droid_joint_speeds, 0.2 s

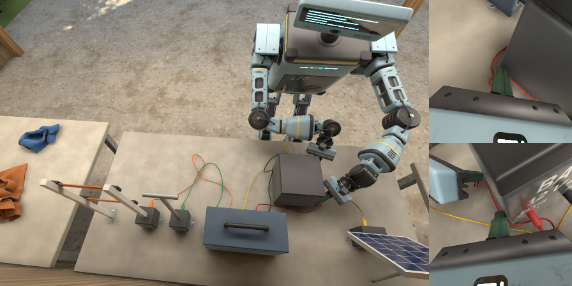R joints 85 4 -77 95 14 -106 91, 546 16 53, 68 -20 -71, -30 -95 -3, 0. L joints 101 18 -88 61 98 -40 -28, 689 20 39, 34 -61 -71, -87 -49 0, 0. Torso joints 423. Base. Camera 981 -383 997, -50 -6 -86, -9 100 -2

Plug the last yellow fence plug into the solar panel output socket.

[-0.01, 0.06, 0.02, 0.06, 0.01, 0.00, -0.02, 1.00, 0.00, -0.06, 0.00, -0.05, -0.02, 0.00, 0.02, 1.00, 0.000, 0.000, 0.000, 0.00]
